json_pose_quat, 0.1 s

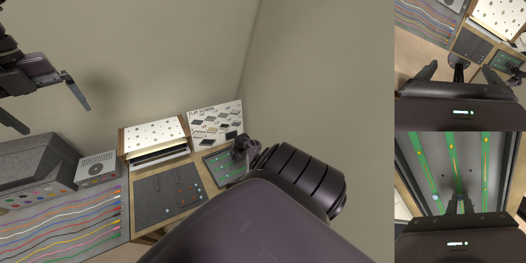R 280 -550 33, 0 0 -100, -93 38 0, 15. L 512 24 604, 0 0 -100, 0 -100 0, 110. Base. Head -43 47. Camera 113 -57 806, 50 -46 -73, -68 -73 0
{"right": {"position": [0.280, -0.550, 0.033], "rotation": [0.001, 0.558, -0.830, -0.001], "gripper": 0.015}, "left": {"position": [0.512, 0.024, 0.604], "rotation": [0.001, -1.000, 0.000, 0.001], "gripper": 0.110}, "base": [0.000, 0.000, 0.000], "head": [-0.748, 0.821]}

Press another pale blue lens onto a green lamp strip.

{"right": {"position": [0.279, -0.554, 0.023], "rotation": [0.000, 0.559, -0.830, 0.000], "gripper": 0.000}, "head": [-0.746, 0.821]}
